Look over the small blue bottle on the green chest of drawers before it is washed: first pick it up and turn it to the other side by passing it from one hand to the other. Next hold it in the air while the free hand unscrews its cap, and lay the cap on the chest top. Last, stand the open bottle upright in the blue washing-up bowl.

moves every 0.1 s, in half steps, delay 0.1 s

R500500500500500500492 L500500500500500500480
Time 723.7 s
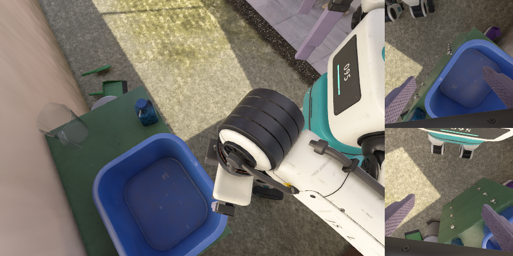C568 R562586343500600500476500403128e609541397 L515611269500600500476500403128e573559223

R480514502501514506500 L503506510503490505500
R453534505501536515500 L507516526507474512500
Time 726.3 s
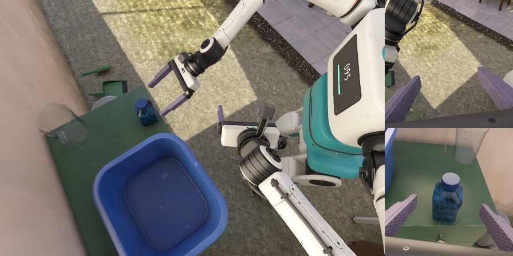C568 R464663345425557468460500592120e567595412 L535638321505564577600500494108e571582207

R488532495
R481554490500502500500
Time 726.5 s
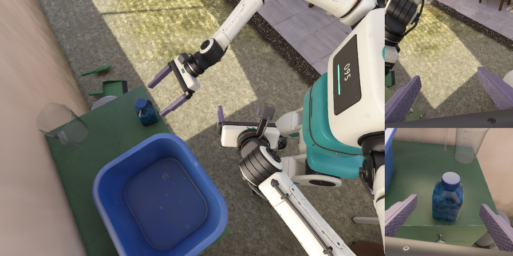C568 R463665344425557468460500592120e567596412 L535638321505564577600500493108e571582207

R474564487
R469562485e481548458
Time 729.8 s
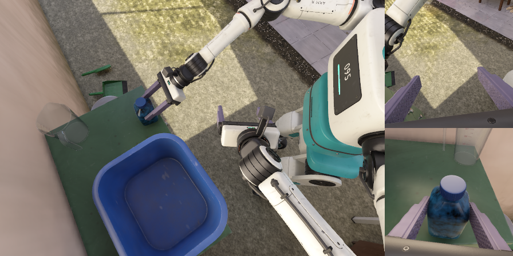C568 R451672339425557468462500592072e561609399 L535638321505564577600500493108e571581207

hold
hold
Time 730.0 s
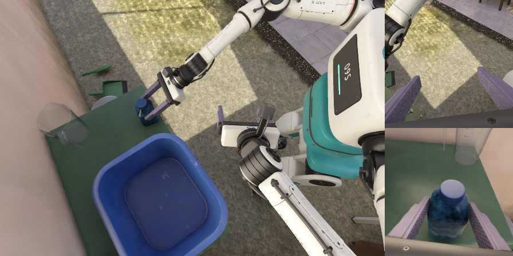C568 R451672339424557468462500592072e561609399 L535638321505564577600500493108e571581207

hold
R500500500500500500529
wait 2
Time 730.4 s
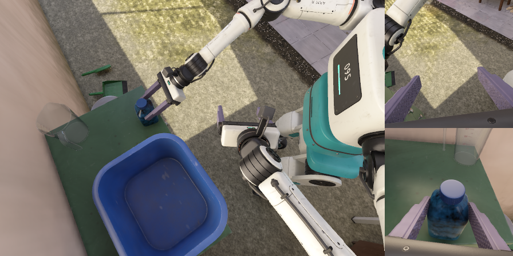C568 R451672339424557468462500592070e561609399 L535638321505564577600500493108e571581207

hold
hold
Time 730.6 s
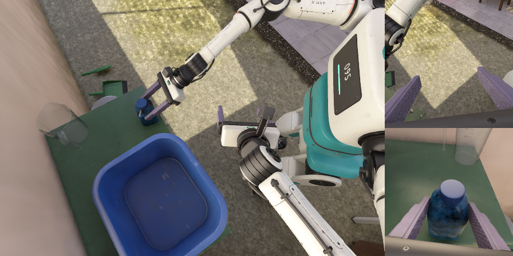C568 R451672339424557468462500592080e561609399 L535638321505564577600500493108e571581207

hold
hold
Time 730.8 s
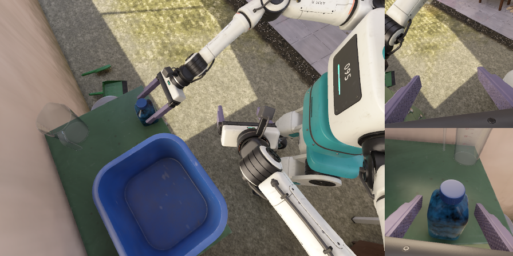C568 R451672339424557468462500592100e561609399 L535638321505564577600500493108e571581207

hold
R500518500
R502534499
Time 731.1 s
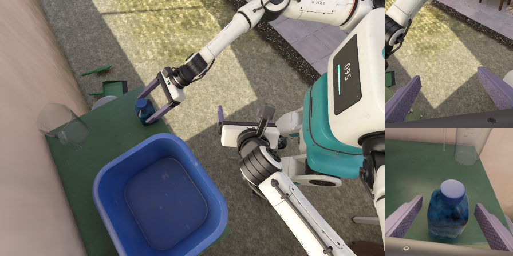C568 R451672339424557468462500592100e561609399 L535638321505564577600500493108e571581207

R502542499
R500540500
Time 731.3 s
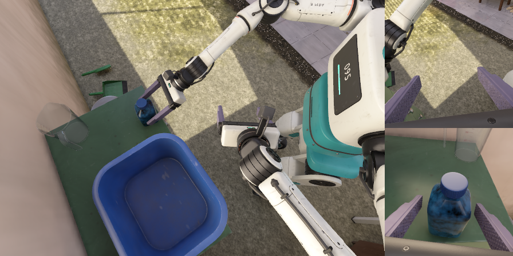C568 R451676339425557468462500592100e561611398 L535638321505564577600500493108e571581207

R500538500
R502532499
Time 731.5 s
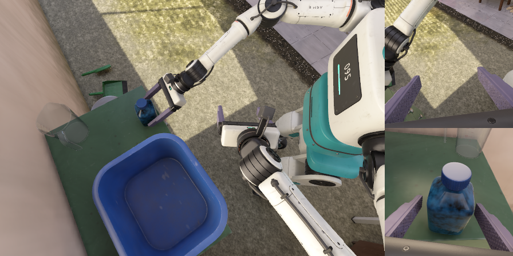C568 R451681339425557468461500592100e561614398 L535638321505564577600500493108e571581207

R500518500
hold
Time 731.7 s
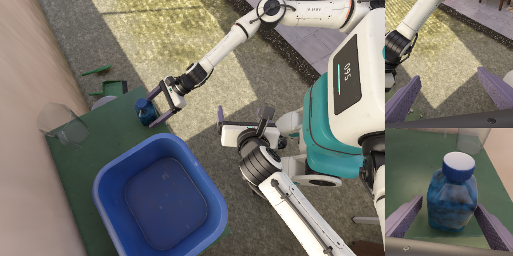C568 R451684339425558468462500592100e561617397 L535638321505564577600500493108e571581207

hold
R502500499500500500460
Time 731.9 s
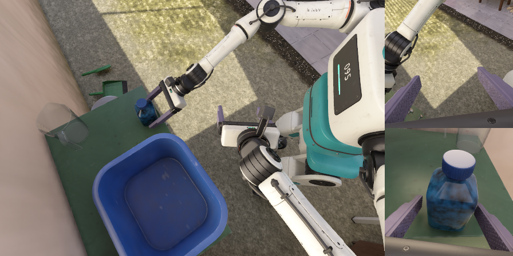C568 R451684339424557468462500592100e561617397 L535638321505564577600500493108e571581207

R500500500500500500460
R500500500500502500460
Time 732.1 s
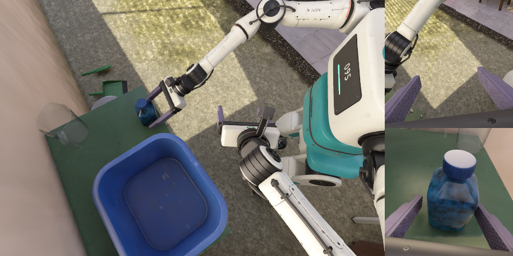C568 R451684339424557468462500592100e561617397 L535638321505564577600500493108e571581207

R500500500500500500460
R500500500500500500460
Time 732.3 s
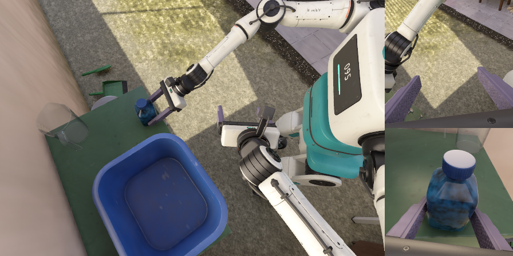C568 R451684338424557469462500593070e561618397 L535638321505564577600500493108e571581207

R499500503500500500490
R500500500500500500490
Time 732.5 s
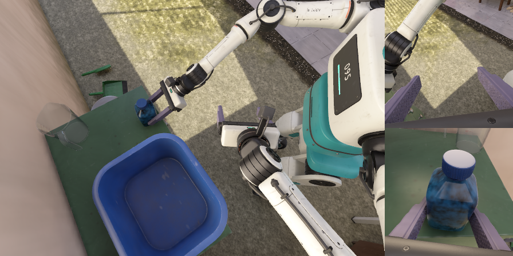C568 R451684339424557469462500592070e561617397 L535638321505564577600500493108e571581207

R500500500500500500490
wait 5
R500472500
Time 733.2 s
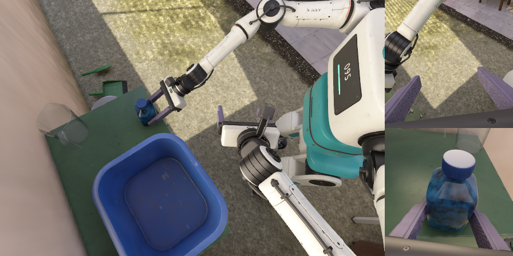C568 R451684339424557469462500592070e561617397 L535638321505564577600500493108e571581207

R500446500e501456511
R501438502
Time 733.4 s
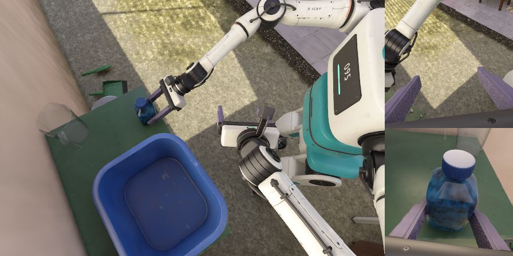C568 R451680339424557469462500592070e561616398 L534638321505564577600500493108e571581207

R502452499
R500472500
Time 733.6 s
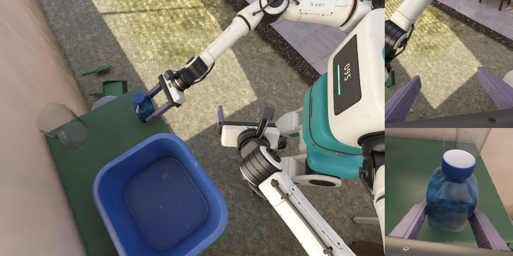C568 R451674339424557469462500593070e561611399 L535638321505564577600500493108e571582207

R500490500
hold
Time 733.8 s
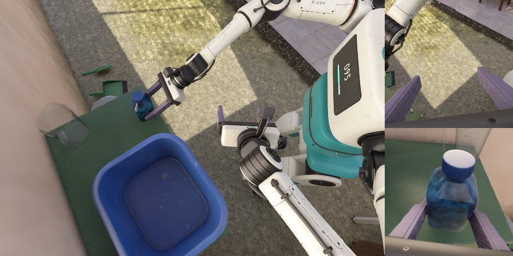C568 R451672339424557469462500592070e561609399 L535638321505564577600500493108e571582207

hold
R532492496500486500500
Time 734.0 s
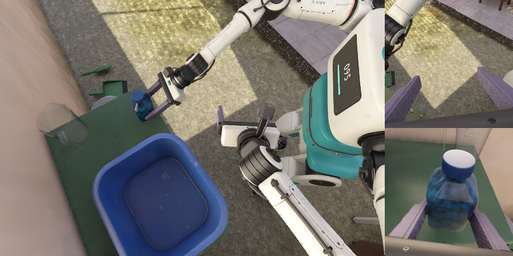C568 R451672339424557469462500592070e562609399 L535638321505564577600500493108e571582207

R569484492500472500500
R598474492500462500500e533454585
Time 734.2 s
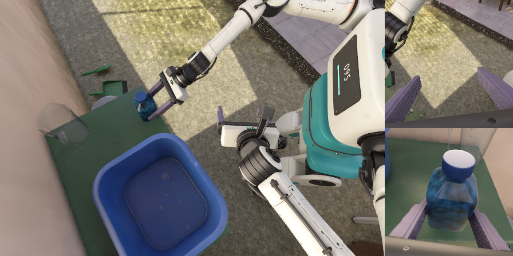C568 R456671338426557464456500590070e562607402 L534638321505564577600500493108e571582207

R617476489500456500500e540464590 L500500500
R621476489499454498500e546490593
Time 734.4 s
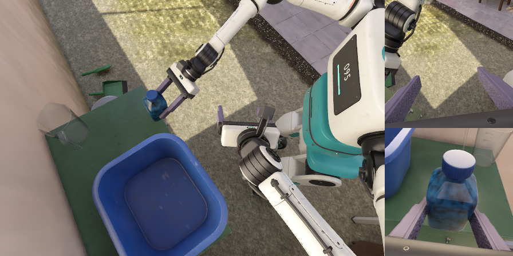C568 R467668338432557454443499582070e565603411 L535638321505564577600500493108e571582207

R620478487499454498500
R624478485500452500500
